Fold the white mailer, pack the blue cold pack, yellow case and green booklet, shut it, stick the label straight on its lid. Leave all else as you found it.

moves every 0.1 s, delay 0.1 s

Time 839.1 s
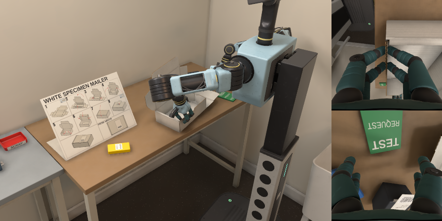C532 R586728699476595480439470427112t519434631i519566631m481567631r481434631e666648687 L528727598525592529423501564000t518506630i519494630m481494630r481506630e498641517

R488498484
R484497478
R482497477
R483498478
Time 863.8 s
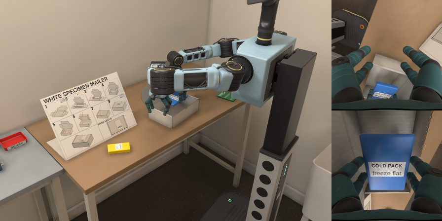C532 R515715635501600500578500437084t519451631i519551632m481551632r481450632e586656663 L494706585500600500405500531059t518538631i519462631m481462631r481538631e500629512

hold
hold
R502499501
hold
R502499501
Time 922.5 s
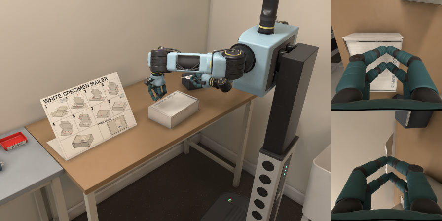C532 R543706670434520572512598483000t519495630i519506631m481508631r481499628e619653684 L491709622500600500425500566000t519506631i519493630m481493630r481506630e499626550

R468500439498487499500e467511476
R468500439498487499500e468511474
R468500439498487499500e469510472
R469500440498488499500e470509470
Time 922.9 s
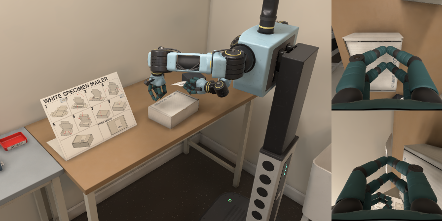C532 R531706650425522562515597483000t519495630i519506631m481508631r481499628e607657676 L491709622500600500425500566000t519506631i519493630m481493630r481506630e499626550

R472500445499489499500
R477500454499490500500
R484499467499493500500
hold
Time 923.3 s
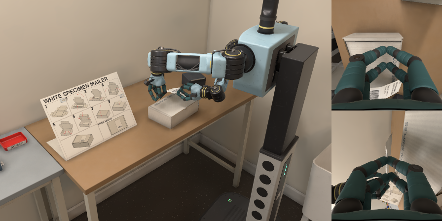C532 R522706632418524552518597484000t519495630i519506631m481508631r481499628e598660666 L491709621500600500425500566000t519506631i519493630m481493630r481506630e499626550

R497499493
hold
hold
hold
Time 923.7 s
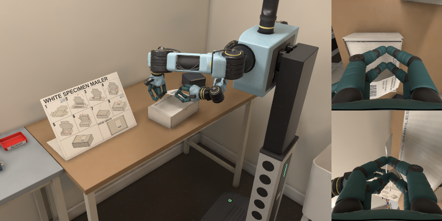C532 R520706629417524550518597484000t519495630i519506631m481508631r481499628e596661664 L491709622500600500425500566000t519506631i519493630m481493630r481506630e499626550

R506505499498497498500
R510510498496495497500 L502500501
R513515496494494495500 L509501508
R512516496493495494500 L517502517
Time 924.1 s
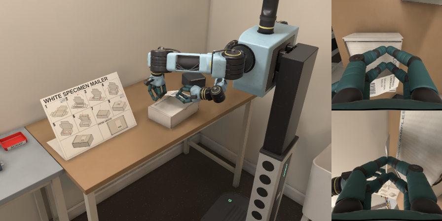C532 R521708629416527547521596482000t519495630i519506631m481508631r481499628e597661665 L491709622500600500425500566000t519506631i519493630m481493630r481506630e499626550

R511517495492496493500 L524502525
R510517495492497492500 L526503528i500503499e510504527
R507512496494499494500 L527503529501499500500e511503529
L527503529
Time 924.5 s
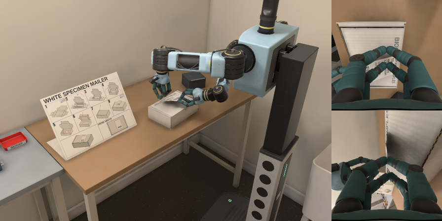C532 R525714627416537540529592475000t519495630i519506631m481508631r481499628e600661667 L498710629500600499425500566000t519506631i519493630m481493630r481506630e501628557

L526503527
R501500499 L523503525
L517502517
hold
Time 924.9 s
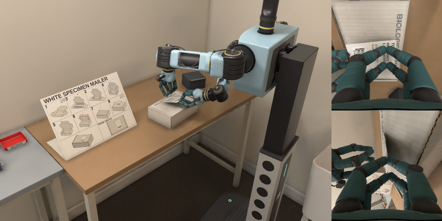C532 R525715627417540540531591473000t519495630i519506631m481508631r481499628e600662667 L506711638500600500424500565000t519506630i519493631m481493630r481506630e505629566

hold
hold
hold
L500505499
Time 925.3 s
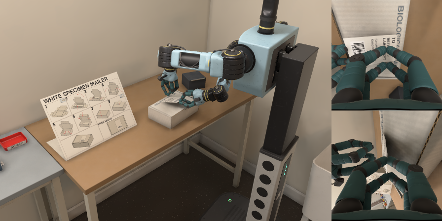C532 R525715627417540540531591473000t519495630i519506631m481508631r481499628e601662667 L508711640500600500424500565000t519506630i519493631m481493630r481506630e506630568

Rt500514493i500476486m500477487 L501512499
L501517499
L501518499
L501518499
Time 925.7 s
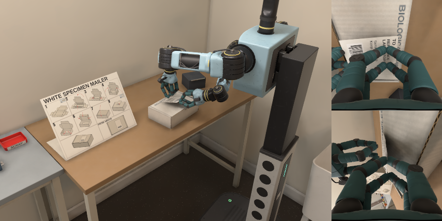C532 R525715627417540540531591473000t519495631i519506631m481508631r481499628e601662667 L508715640500600500424500565000t519506630i519493631m481493630r481506630e506632568

L501518499
L501516499
L501512499
L501510500
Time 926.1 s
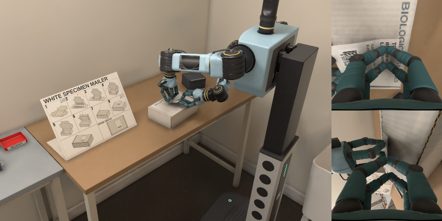C532 R525715627417540540531591473000t519495631i519506631m481508631r481499628e601662667 L508721640500600500424500566000t519506630i519493631m481493630r481506630e508635569

L501509499
Lt500489494i500517491m500517491r500483491
R501499500t500511495i500482490m500482491r500512494 Lt500480488i500530480m500530479r500470479
R501498500t500504498i500494497m500494497r500504498 L501508499t500476484i500535473m500536472r500465472
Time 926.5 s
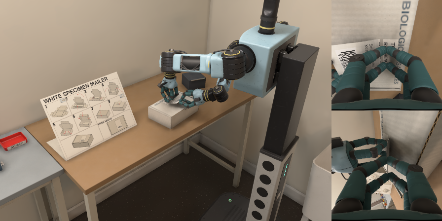C532 R525715627417540540531591473000t519495631i519506631m481508631r481499628e601662667 L508722640499600500424499565000t519504629i519494630m481494630r481505629e508636570

R501497500t500499500i500501500m500501500r500499500 Lt500477485r500465473
Rt500497500i500503500m500503500r500497500 L500507499i500534475r500465474
Rt500495500i500505500m500504500r500495500 Lt500477486m500536474
Rt500489500i500510499m500506499r500489501
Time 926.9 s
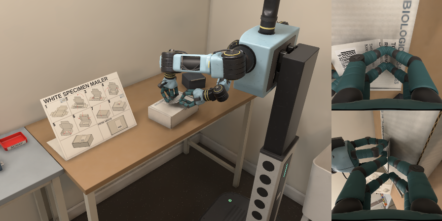C532 R525715627417540539531591473000t519493631i519509631m481511632r481497628e601662668 L508722640500600500424500565000t519504629i519494629m481495629r481504629e508636570

Ri500510499r500489502
Ri500509499r500490502 Lm500536473
Rr500494502 Li500535475m500537473r500464474
hold
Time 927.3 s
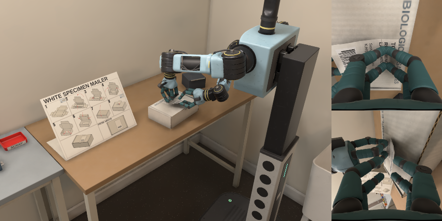C532 R525715627417540540531591473021t519483631i519520631m481517631r481486630e601662668 L508722640500600501424500565000t519503629i519494629m481495630r481504629e508636569

Rr500498501 Lr500464473
Ri500499500 Li500535474m500537472
Ri500498500
Ri500497500
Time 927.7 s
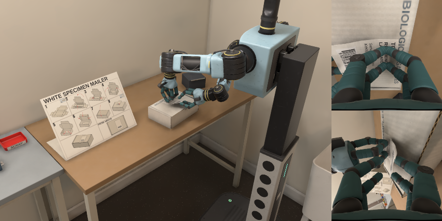C532 R525715626417540540531591473022t519483631i519521631m481517631r481484631e601662668 L508722640500600501424499565000t519504629i519494630m481495630r481504630e508636569

Ri500496500
hold
Ri500497500
Ri500497500 Lt500482489i500528481m500531479r500471480
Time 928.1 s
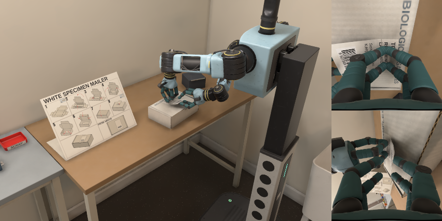C532 R525715626417540540531591473019t519483631i519518631m481517631r481484631e601662668 L508722640500600501424499565000t519504629i519494630m481495630r481504630e508636569

Lt500488493i500520488m500522487r500479487
R499500501 Lt500495498i500511495m500513494r500488494
Lt500501500i500501499m500503499r500498499
Lt500496498i500508496m500510495r500491495
